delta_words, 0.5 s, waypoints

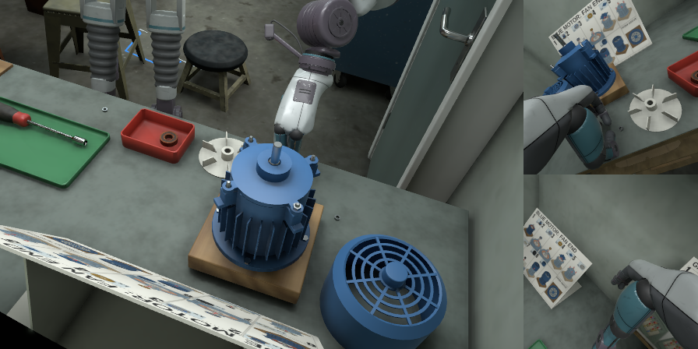R -383 257 434, 0 100 0, -4 0 -100, 119, tips 21 -14 152, 30 130 154, 6 130 155. L 114 589 596, 0 100 0, 21 0 98, 4, tips 24 -41 134, 26 -75 135, 9 -54 92. Base. Camera 621, 9 73 67, 99 -12 0

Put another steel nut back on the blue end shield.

R right 0i500500500m500500500 L left 17 down 33 near 2 ccw 1 close 1t500500500i500500500 B500500500
